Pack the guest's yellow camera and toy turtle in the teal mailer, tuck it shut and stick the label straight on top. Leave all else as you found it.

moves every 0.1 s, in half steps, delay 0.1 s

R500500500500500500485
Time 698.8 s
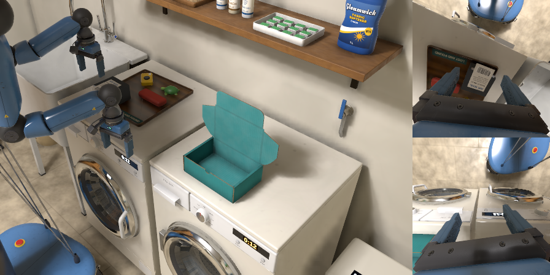C537 R420736540500600500415500552094e345692518 L381709635500600500415500552094e313674602

R502490519506498496500 L513492496507500495500
R506474546516494490471 L535478489519500489500
R507464562523492489500 L549470482526500484500
R508462564526490488460 L555468481527502482500
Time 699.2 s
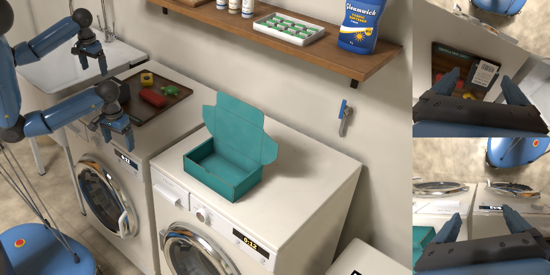C537 R421731549505599510413499549078e345692517 L388705633507599512415500552094e314674598

R510462565524490488472 L554468482529502483500
R507462566524492488472 L553466484529500483500
R507462566526492488500 L553468484527500482500
R507460566526490488500 L553468484526502484500
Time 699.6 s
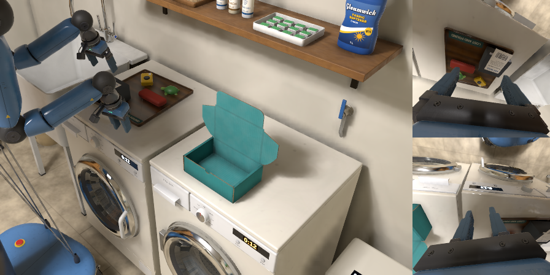C537 R423723563513595529410499543036e345693517 L400698629520593532415500553094e317674592

R507470548519492489500 L539474486520500488500
R503486521
hold
hold
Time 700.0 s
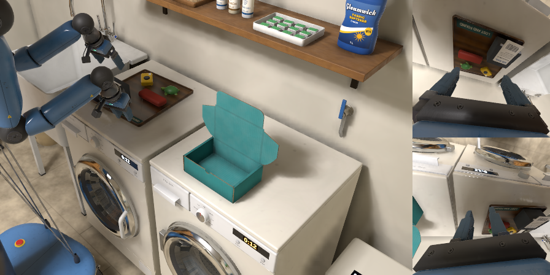C537 R423719570516591537408500540036e346693517 L405695627525588540415500553094e318673589

hold
L500500500
L500500500
L497500501
L494500504 B500499498
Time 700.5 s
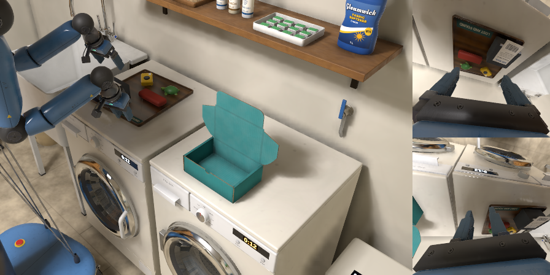C537 R423719570516591537408500540036e346693517 L405695628525588540415500553094e318673589

L490500506 B501497497
L487500507500498500500 B501496496
L487500509 B501496495
L485500512500498500500 B501495494
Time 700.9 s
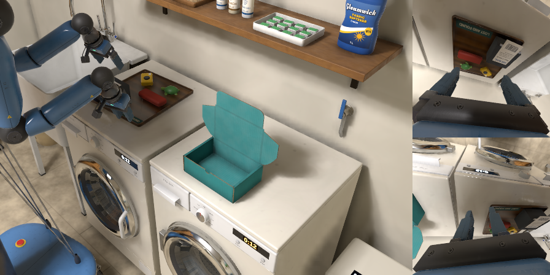C537 R424719568517591537409500541036e346693516 L404695628525588539415500553094e318674589

L479498514500498500500 B501494493
L474500516500496500500 B502493492
L471500517 B502492491
L470500520502496501500 B502491491
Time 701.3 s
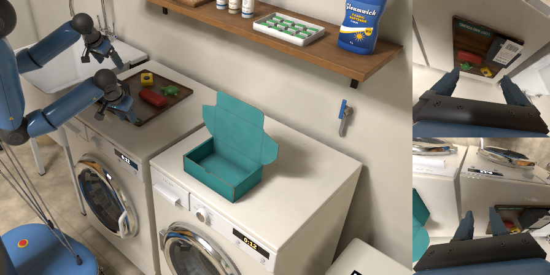C537 R428719565517591537409500542036e349693514 L405695628525588539415500553094e319676589

L469500522502494501500 B502491490
L466498523500494500500 B502490488
L461498525500494500500 B502489487
L458500526500494500500 B503489487
